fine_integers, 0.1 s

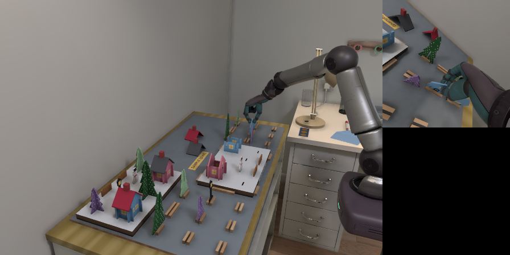R 546 -328 84, 2 0 -100, 100 1 2, 5, tips 15 37 124, 24 57 125, 6 56 125, -10 40 66, -22 39 60. Base. Camera 282 1044 631, 36 -85 -39, -92 -39 0
54613,-32834,8356,22068,22186,141,492,1511,3656,12415,2367,5660,12529,594,5635,12509,-1009,3995,6624,-2164,3894,5974,0,0,0

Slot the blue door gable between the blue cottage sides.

54608,-32827,8349,22069,22188,140,0,1515,4048,12415,2365,5160,12527,597,5248,12506,-1013,3985,6622,-2139,3898,5983,-2,-3,0
